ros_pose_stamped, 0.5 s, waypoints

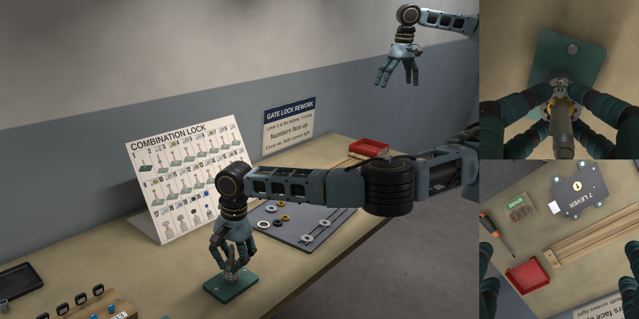R 471 -198 379, 0 0 -100, 44 90 0, 112, tips 19 -66 131, 19 66 131, -19 66 131, -19 -66 131. L 418 624 67, 3 -1 -100, 95 32 2, 11, tips 19 15 130, 19 -13 129, -19 -12 130, -19 15 130. Base. Camera -143 1153 660, 66 -64 -39, -69 -72 2
right_pose: {position: {x: 0.4712, y: -0.1978, z: 0.3788}, orientation: {x: -0.229, y: -0.974, z: 0.002, w: 0.001}}
right_gripper: {position: 0.1117}
right_thumb: {thumb_x: 0.0186, thumb_y: -0.0659, thumb_z: 0.1312}
right_index: {index_x: 0.0186, index_y: 0.0657, index_z: 0.1312}
right_middle: {middle_x: -0.0186, middle_y: 0.0657, middle_z: 0.1312}
right_ring: {ring_x: -0.0186, ring_y: -0.0657, ring_z: 0.1312}
left_pose: {position: {x: 0.4175, y: 0.6240, z: 0.0674}, orientation: {x: 0.585, y: 0.811, z: 0.004, w: 0.014}}
left_gripper: {position: 0.0112}
left_thumb: {thumb_x: 0.0190, thumb_y: 0.0146, thumb_z: 0.1296}
left_index: {index_x: 0.0186, index_y: -0.0129, index_z: 0.1293}
left_middle: {middle_x: -0.0186, middle_y: -0.0124, middle_z: 0.1295}
left_ring: {ring_x: -0.0186, ring_y: 0.0150, ring_z: 0.1303}
base: {forward: 0.0000, left: 0.0000, turn_left: 0.000}

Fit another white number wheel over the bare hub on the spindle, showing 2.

right_pose: {position: {x: 0.4713, y: -0.1986, z: 0.3788}, orientation: {x: -0.227, y: -0.974, z: -0.002, w: 0.002}}
left_pose: {position: {x: 0.4175, y: 0.6240, z: 0.0654}, orientation: {x: 0.585, y: 0.811, z: 0.003, w: 0.016}}
left_gripper: {position: 0.0000}
left_thumb: {thumb_x: 0.0186, thumb_y: 0.0079, thumb_z: 0.1270}
left_index: {index_x: 0.0206, index_y: -0.0029, index_z: 0.1253}
left_middle: {middle_x: -0.0166, middle_y: -0.0034, middle_z: 0.1256}
left_ring: {ring_x: -0.0166, ring_y: 0.0060, ring_z: 0.1265}
base: {forward: -0.0004, left: 0.0001, turn_left: 0.000}
